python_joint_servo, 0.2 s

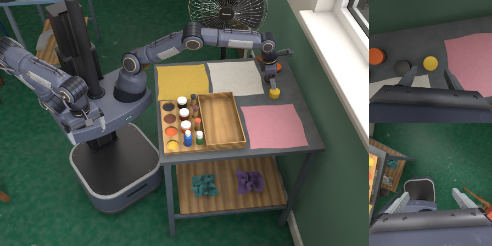R joints -11 7 7 91 -20 88 20, 396 -203 216, 0 0 -100, 0 -100 0, 110. L joints 24 45 -40 39 16 70 -6, 531 656 91, 21 20 -96, 70 -72 0, 70. Torso joints 381. Base. Camera 1276 -413 1238, -52 39 -76, 60 80 -1
right.servo_j([-0.186, 0.122, 0.126, 1.596, -0.348, 1.539, 0.344])
right.gripper.move(0.110)
left.servo_j([0.416, 0.786, -0.697, 0.684, 0.283, 1.216, -0.097])
left.gripper.move(0.070)
torso.move(0.381)
base.move(0.000, 0.000, 0.000)

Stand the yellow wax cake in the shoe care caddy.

left.servo_j([0.420, 0.792, -0.695, 0.682, 0.285, 1.212, -0.097])
